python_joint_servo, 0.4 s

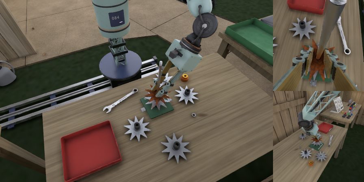R joints -7 59 80 -41 53 -55, 950 -61 131, 1 -53 -85, -100 -2 0, 33. Torso joints 164. Camera 1362 -327 741, -58 21 -79, 39 92 -4
arm.servo_j([-0.128, 1.037, 1.392, -0.723, 0.921, -0.954])
arm.gripper.move(0.033)
torso.move(0.164)

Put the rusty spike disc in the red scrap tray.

arm.servo_j([-0.128, 1.014, 1.394, -0.712, 0.937, -0.972])
arm.gripper.move(0.024)
